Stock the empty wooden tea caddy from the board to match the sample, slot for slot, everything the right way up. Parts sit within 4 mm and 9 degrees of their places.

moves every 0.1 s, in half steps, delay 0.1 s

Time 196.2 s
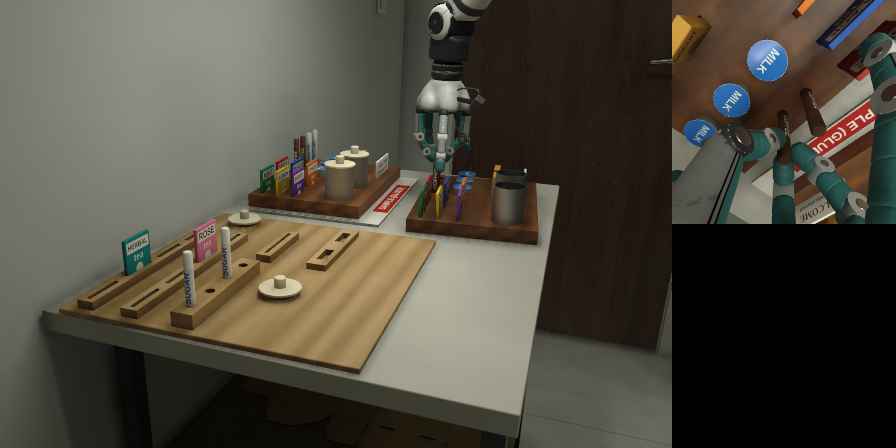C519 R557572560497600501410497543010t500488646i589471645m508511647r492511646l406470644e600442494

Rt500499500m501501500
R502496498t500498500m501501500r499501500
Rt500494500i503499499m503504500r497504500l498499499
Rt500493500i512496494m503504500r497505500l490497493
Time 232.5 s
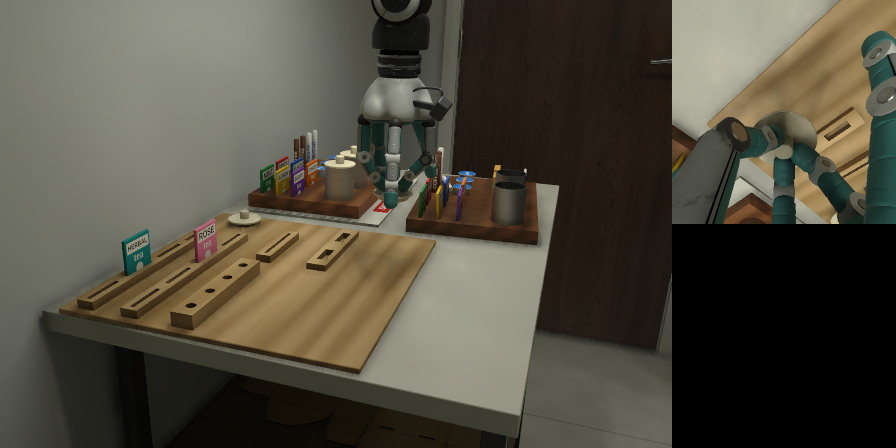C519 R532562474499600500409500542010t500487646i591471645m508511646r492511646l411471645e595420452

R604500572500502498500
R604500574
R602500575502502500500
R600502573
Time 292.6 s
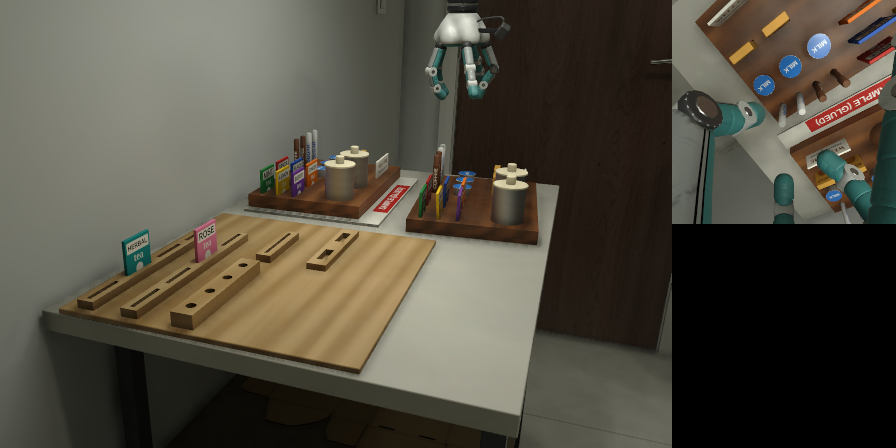C519 R569539564503600502404502527065t500459646i611464630m524533646r476533646l387463629e612426482

R546472414t500489500m507510500r493510500
R542484421t500489500m507510500r493510500
R535492433t500489500m507510500r493510500
R523496460t500488500m507510500r493510500
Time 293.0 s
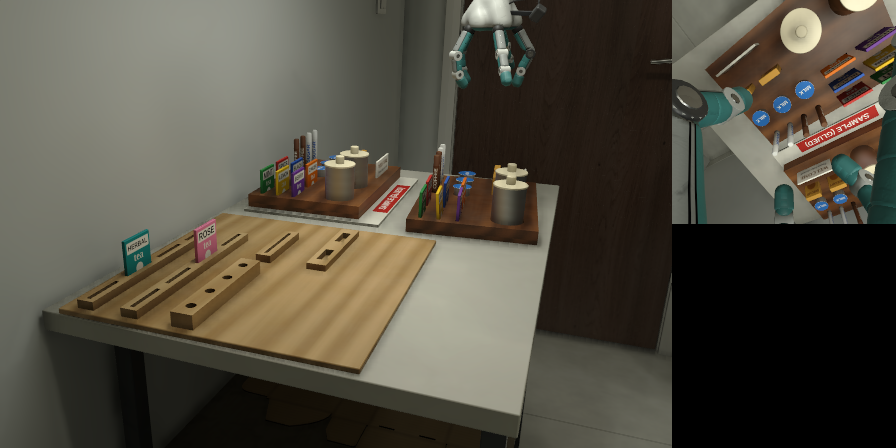C519 R578533547503600502404502527093t500445646i612464630m532544646r468544647l387463629e619416469

Rt500488500m507510500r493510500
R502500500t500488500m507510500r492510500
Rt500489500m507510500r493510500
Rt500489500m507510500r493510500
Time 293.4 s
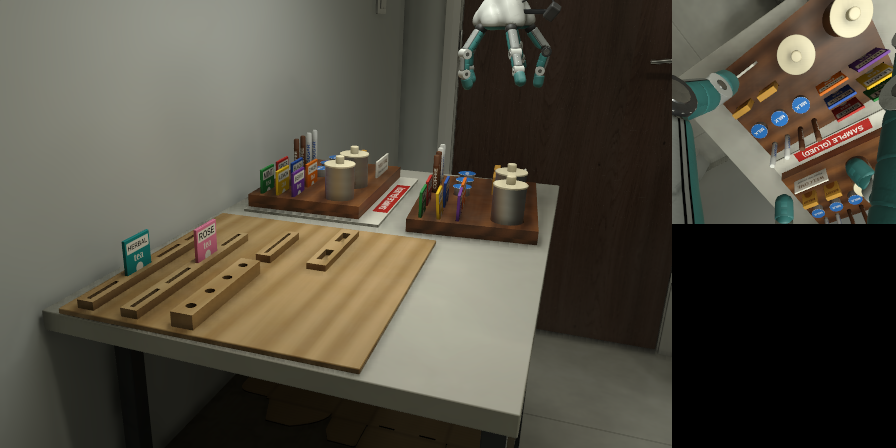C519 R580533543503600501404503527122t500430646i612464630m540556647r460556647l387463629e620416468

Rt500490500m507510500r493510500
Rt500491501m507510500r493510500
Rt500488500m507509500r493509500
Rt500493501m505507500r495506500
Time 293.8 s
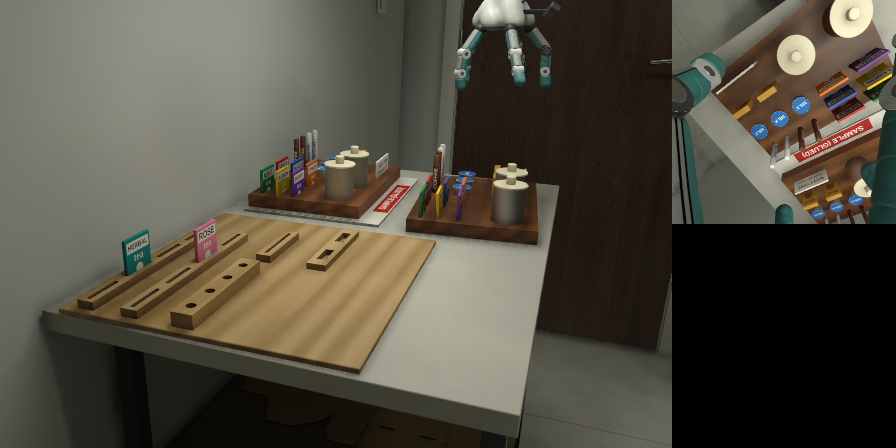C519 R580533543503600501404503527151t500417647i612464630m549568647r451568647l387463629e620416468

Rt500494500
Rt500498500m501501500
hold
hold
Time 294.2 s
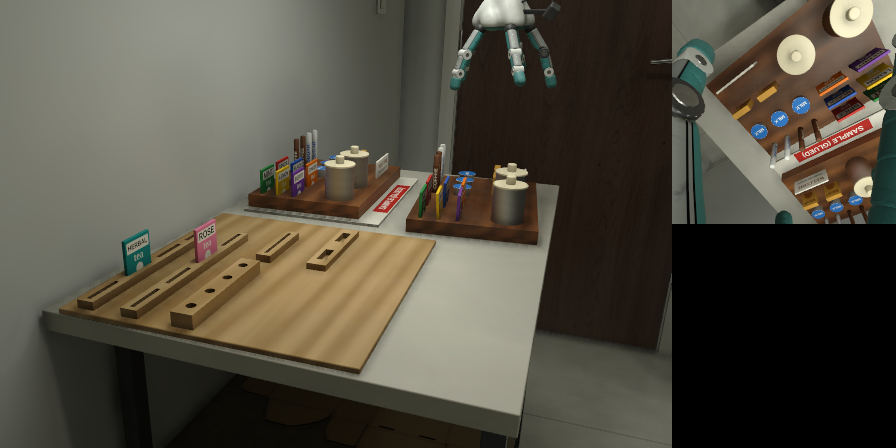C519 R580533543503600501404503527158t500410647i612464630m553573646r447573647l387463629e620416468

hold
hold
hold
hold
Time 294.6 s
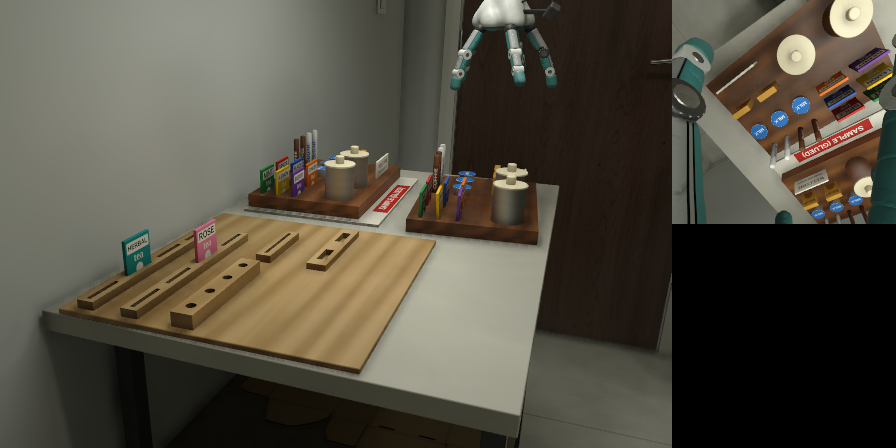C519 R580533543503600501404503527158t500410647i612464630m553573647r447573647l387463629e620416468

hold
hold
hold
hold
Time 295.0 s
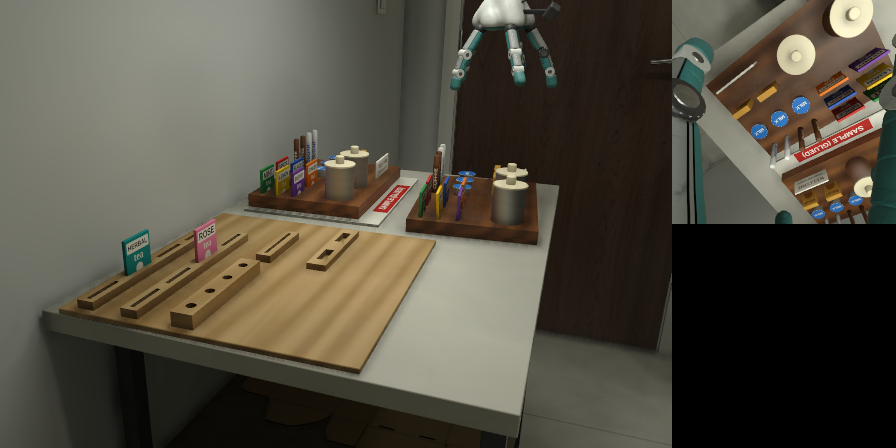C519 R580533543503600501404503527158t500410647i612464630m553573647r447573647l387463629e620416468

done
